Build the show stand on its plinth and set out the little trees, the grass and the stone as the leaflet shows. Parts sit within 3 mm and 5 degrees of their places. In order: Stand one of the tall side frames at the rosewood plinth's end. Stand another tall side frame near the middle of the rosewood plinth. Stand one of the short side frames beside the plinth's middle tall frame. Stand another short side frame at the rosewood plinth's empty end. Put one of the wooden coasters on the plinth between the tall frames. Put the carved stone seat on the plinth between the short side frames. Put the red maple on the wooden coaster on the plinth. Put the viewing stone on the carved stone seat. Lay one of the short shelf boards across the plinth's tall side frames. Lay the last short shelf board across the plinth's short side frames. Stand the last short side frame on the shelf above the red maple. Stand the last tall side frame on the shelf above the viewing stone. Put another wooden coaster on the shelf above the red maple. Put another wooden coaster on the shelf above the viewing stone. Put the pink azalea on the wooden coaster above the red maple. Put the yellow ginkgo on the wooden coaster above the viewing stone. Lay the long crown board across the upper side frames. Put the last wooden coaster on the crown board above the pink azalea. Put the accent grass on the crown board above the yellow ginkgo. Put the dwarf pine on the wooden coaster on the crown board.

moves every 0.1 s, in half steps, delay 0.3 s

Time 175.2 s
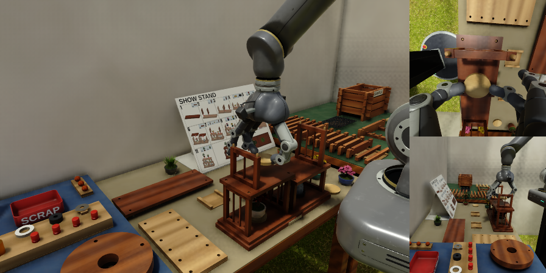C520 R536583427500600500438500579047t500463659i530595676m500533660r470596676e591450377

hold
hold
R499512502
R497524501
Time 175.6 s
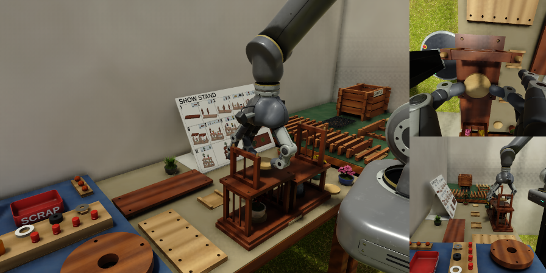C520 R536585427500600500438500579047t500463659i530595677m500533660r470595676e591450378

R497526501
R498520499
R500516500
R500512500
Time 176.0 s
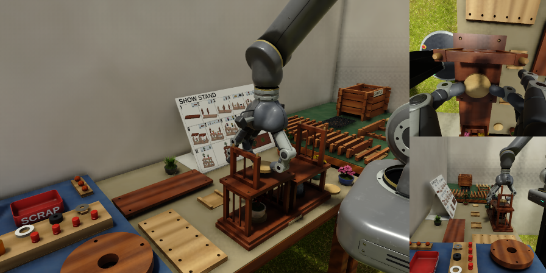C520 R536589427500600500438500579047t500463659i530595677m500533660r470595676e589450381

R500510500
R500508500
R500506500
hold
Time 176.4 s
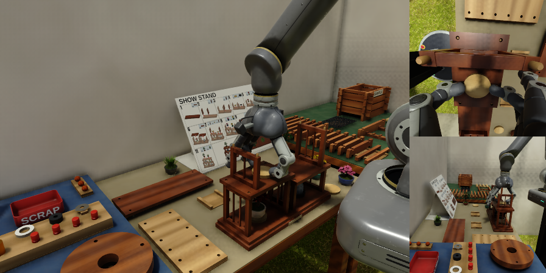C520 R536592427500600500438500579047t500463659i530595677m500533660r470595676e588451384

hold
R502502501t500506498m500491497
R502500501t500500501m500499500
R500496500t500499502m500501500
R500492500t500497505m500503502
R500490500t500496506m500505504
R500486500t500494509i500515492m500507510r500514492
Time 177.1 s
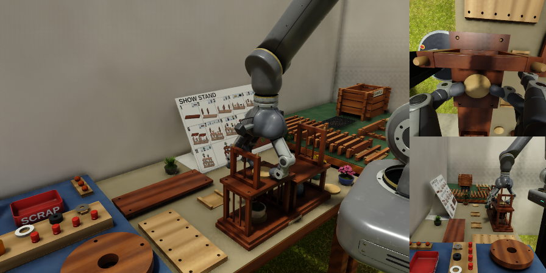C520 R536592427500600500438500579048t500462660i530595677m500533660r470595676e588451384

R500474500t500496506i500517491m500507510r500519489
R500466500i500517490r500523485
R500476500t500497502i500513491r500517488
Rt500500501i500509493r500511491
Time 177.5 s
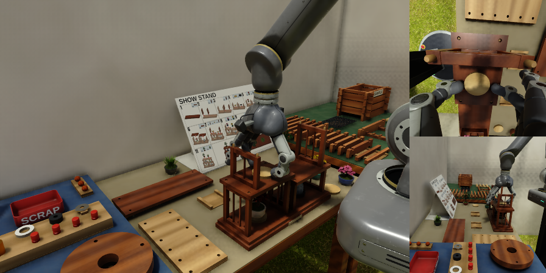C520 R536588427500600500438500579061t500456668i530606671m500541669r470605671e589450381

Rt500502499i500509493r500507495
Rt500503498i500505495
R502498501t500503496i500507494m500496494
R509492511500496500500t500504496i500505495m500497500
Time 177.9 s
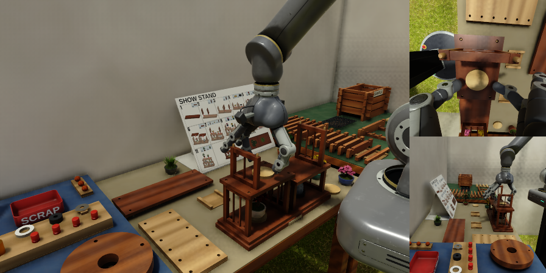C520 R536585427500600500438500579065t500454671i530618663m500543672r470623658e591450378

R516484527500490500500t500507498i500503497m500490499r500497502
R525472544500484500500t500502496i500503497m500499497r500500499
R535460560500478500500t500502501i500499501m500493497r500498501
R545448574500472500500t500506500i500493506m500488495r500495504
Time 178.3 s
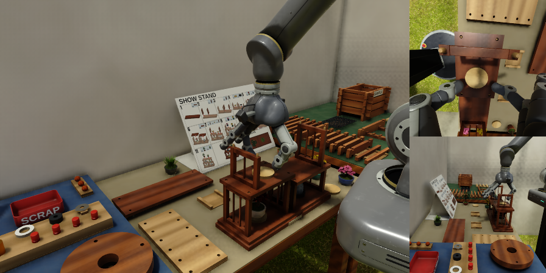C520 R538583430500600500435500576056t500459667i530623659m500539671r470624658e591450378

R552444585500468500500t500498498i500501499m500503498r500502499
R554442590501468498500t500500499i500501499m500501499r500501500
R554442590501468498500t500495498i500505496m500509500r500504497
R554452592501466498500m500505500
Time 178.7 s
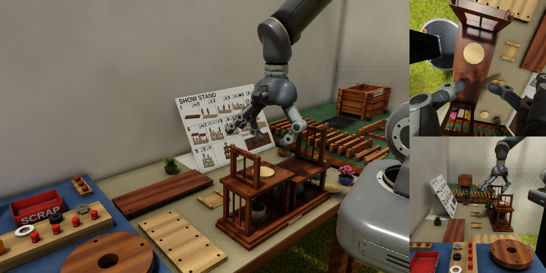C520 R547572446499600500421499561041t500464666i530620661m500529666r470621660e594449377

R557466595501464498500
R559490600501464498500
R558516597501464498500
R550552584500468500500
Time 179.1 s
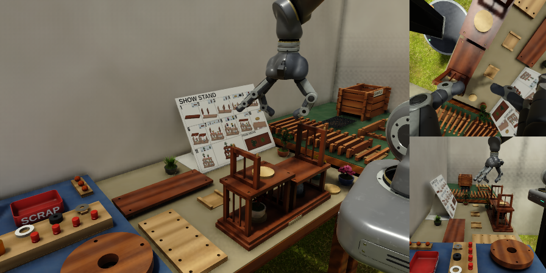C520 R559562466499600500408500539054t500460664i530625657m500538666r470625657e594450384

R543580573502474501500
R540592568503476499500e502530587
R539594566503476499500
R539594566504474501500
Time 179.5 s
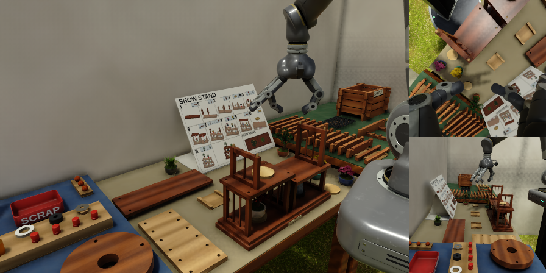C520 R571571485500600499401500515055t500460664i530625657m500538666r470625657e592454402

R537592565504474501500
R537592565502476501500
R537592565502476501500
R535586560504478501500
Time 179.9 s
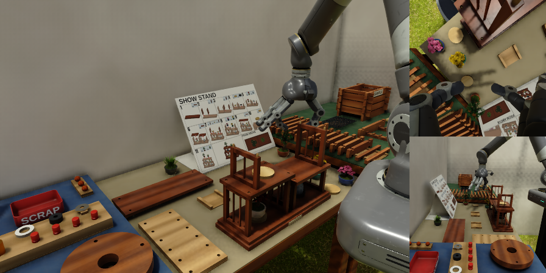C520 R580592500500600499400500496055t500460664i530625657m500538666r470625657e593464422

R529576552504480499500
R518562534504486499500
R507550517
R502532507502498501500
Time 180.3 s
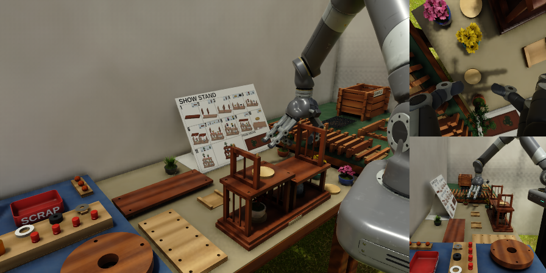C520 R588610513500600499402500479055t500460664i530625657m500538666r470625657e597477439

R499518502
R498510499
R497506497
R498502499
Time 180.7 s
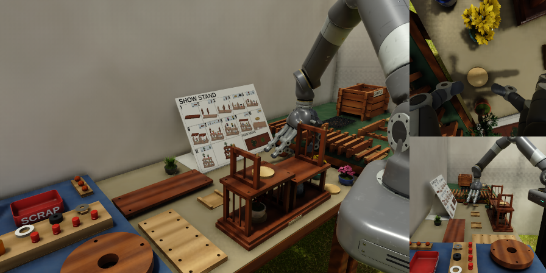C520 R589618516500600499403500476055t500460664i530625657m500538666r470625657e598482444

hold
hold
hold
R498514499
R498528499502500501500
